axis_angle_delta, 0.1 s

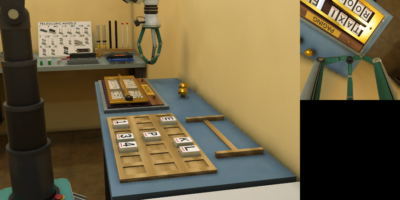R 541 91 98, 0 0 -100, 13 99 0, 20, tips 0 -18 199, 14 8 199, -14 8 199. Base. Camera 25 -1263 360, 34 90 -29, 94 -35 0

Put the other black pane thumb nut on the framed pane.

position: -4.0 1.1 0.0; rotation: 0.00 0.00 1.00 24.2; gripper: 0.5; thumb: 0.0 0.9 -0.3; index: -1.2 -0.8 -0.5; middle: 1.3 -0.8 -0.5
base: 0.0 0.0 0.0
